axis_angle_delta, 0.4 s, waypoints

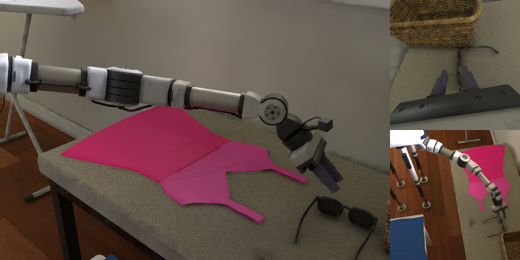R 779 -639 597, 20 -69 -69, -96 -27 -1, 36. Camera -39 -932 1140, 66 60 -45, 67 -74 0

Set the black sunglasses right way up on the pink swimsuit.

position: 0.0 -0.5 -4.6; rotation: 0.01 -0.02 -1.00 2.0
